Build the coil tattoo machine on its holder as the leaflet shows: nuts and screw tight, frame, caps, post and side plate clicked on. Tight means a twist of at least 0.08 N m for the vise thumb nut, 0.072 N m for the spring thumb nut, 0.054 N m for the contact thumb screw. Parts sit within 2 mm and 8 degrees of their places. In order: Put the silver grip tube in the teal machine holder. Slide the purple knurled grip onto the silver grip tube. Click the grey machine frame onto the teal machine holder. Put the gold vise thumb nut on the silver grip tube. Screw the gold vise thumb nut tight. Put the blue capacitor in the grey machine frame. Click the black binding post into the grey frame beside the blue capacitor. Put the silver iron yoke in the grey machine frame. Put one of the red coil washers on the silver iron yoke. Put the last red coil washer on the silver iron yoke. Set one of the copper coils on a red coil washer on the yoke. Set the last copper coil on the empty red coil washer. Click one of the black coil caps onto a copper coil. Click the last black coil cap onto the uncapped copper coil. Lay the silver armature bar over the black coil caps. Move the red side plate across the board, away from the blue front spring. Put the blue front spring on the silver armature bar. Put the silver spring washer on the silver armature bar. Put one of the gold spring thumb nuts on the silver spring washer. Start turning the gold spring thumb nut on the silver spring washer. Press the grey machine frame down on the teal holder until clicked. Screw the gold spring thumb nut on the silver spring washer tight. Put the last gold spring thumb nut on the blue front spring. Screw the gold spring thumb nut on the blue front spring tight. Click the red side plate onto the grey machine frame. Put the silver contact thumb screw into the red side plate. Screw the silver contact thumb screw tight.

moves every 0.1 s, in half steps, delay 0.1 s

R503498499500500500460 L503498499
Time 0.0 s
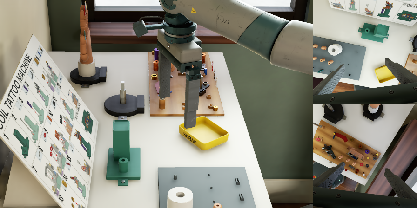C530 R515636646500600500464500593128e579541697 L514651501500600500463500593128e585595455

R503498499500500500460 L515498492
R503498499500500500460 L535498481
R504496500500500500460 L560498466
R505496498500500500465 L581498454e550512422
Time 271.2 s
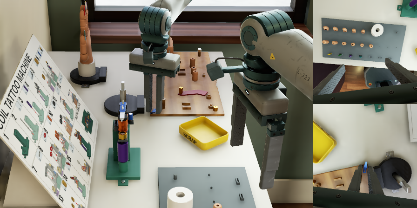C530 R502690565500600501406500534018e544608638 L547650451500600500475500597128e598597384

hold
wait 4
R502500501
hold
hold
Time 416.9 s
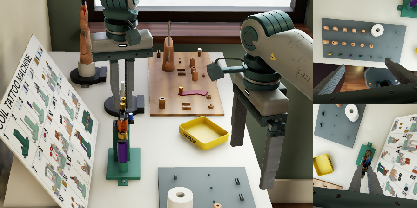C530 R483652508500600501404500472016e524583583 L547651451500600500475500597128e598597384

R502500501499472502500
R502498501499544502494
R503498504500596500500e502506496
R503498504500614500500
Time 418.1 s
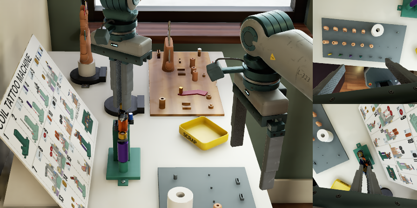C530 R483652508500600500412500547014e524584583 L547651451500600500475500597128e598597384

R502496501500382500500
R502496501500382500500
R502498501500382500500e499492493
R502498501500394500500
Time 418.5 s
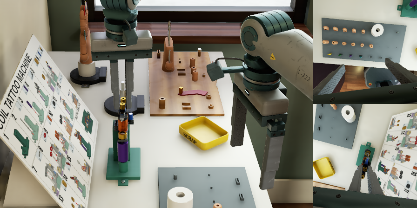C530 R483652508500600500402500478016e524583583 L547651451500600500475500597128e598597384

R502498501500462500500
R502498501500540500494
R501498503499594502500
R501498503499614502500e502508496
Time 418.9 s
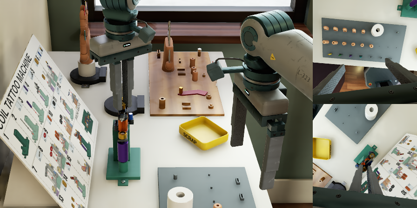C530 R483652508500600501414501449012e524582583 L547651451500600500475500597128e598597384

R501498503499618502500
R502498501500620500497
R502498501500620500500e502508492
R502498501500606500500
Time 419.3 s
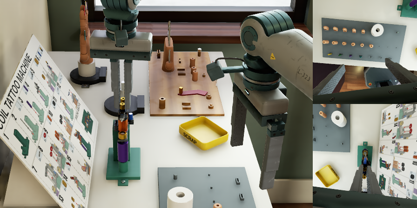C530 R483652508500600500402500518012e524584583 L547651451500600500475500597128e598596384

R502498501500536500500
R502498501500460500505e500494496
R502498501498406499500
R502498501500386500500
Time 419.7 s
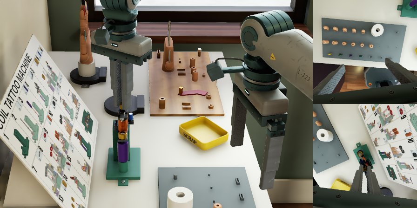C530 R483652508500600501412500547017e524584582 L547651451500600500475500597128e598596384

R501498503500380500500
R504498502499380502500
R504498502498382499500e501496498
R502498501500394500500
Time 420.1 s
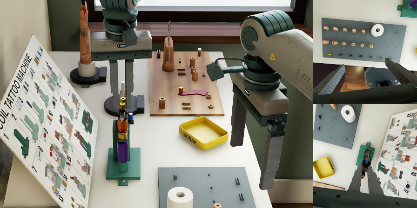C530 R483652508500600501403500478017e524583583 L547651451500600500475500597128e598597384

R501498503500458500500
R504498502500530500493
R503498504500582500500
R501498503500600500500e502504496
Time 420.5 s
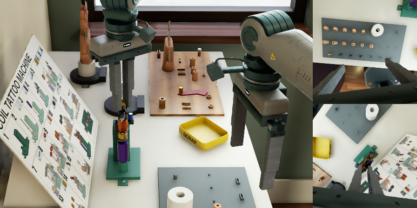C530 R483652508500600500415500447017e524583583 L547651451500600500475500597128e598596384

R501498503500604500500
R501498503500604500500
R501498503500604500497
R501498503500600500500e501502494
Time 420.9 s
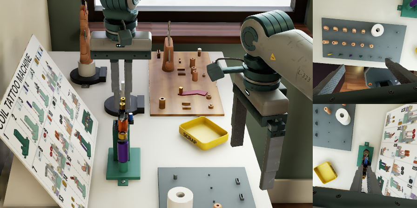C530 R483652508500600500400500507012e524584583 L547651451500600500475500597128e598597384

R502498501500570500500
hold
hold
hold
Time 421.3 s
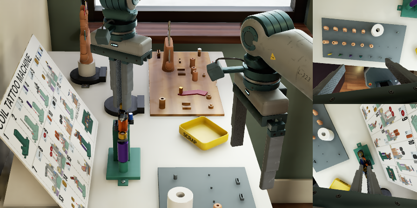C530 R483652508500600500414500551012e524584583 L547651451500600500475500597128e598597384

hold
R503498504500464500504
R503498504499428502500
R503498504500404500500
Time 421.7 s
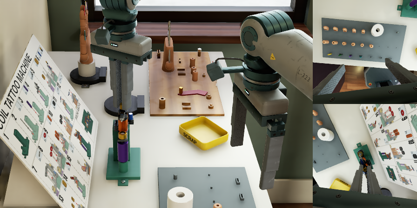C530 R483652508500600500412500547016e524584583 L547651451500600500475500597128e598597384

R502498501500398500500
R502498501500396500500e500496491
R502498501500396500500
R502498501499396502500
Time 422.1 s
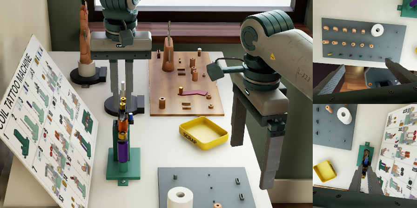C530 R483652508500600500401500488016e524583583 L547651451500600500475500597128e598597384

R504498502500408500500
R503498504500472500500e500498496
R501498503500544500494
R501498503500596500500
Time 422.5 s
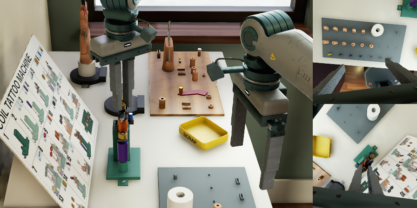C530 R483652508500600500419500441016e524583583 L547651451500600500475500597128e598597384

R502498501500614500500
R502498501500618500497e501502494
R502498501499618502500
R502498501499618502500
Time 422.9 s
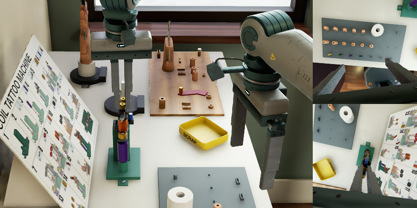C530 R483652508500600500400500500012e524583583 L547651451500600500475500597128e598597384

R502498501500606500500
R502498501500538500500
R502498501500460500504
R502498501500406500500e501496494
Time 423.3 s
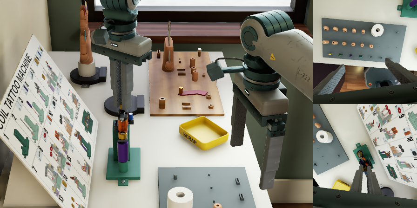C530 R483652508500600500417500555012e524584583 L547651451500600500475500597128e598597384

R504498502500386500500
R503498504500382500500
R503498504500382500500e500496496
R501498503500382500500
